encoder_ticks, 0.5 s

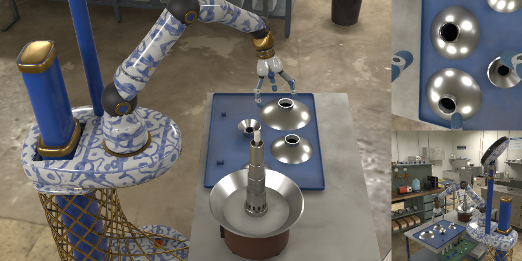R joints -24 37 13 91 -32 53 -102, 545 227 968, 24 -21 -95, -87 38 -30, 119, tips 0 -68 147, 58 34 147, -59 34 147. Torso joints 559. Base. Camera 480 -1330 2123, -11 76 -64, 99 9 -6
1774,2464,2194,3080,1682,2652,892,119,0,-68,147,58,34,147,-59,34,147,559,0,0,2048

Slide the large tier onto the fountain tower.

1823,2659,2323,2867,1771,2647,690,119,0,-67,147,59,34,147,-58,34,147,559,0,0,2048
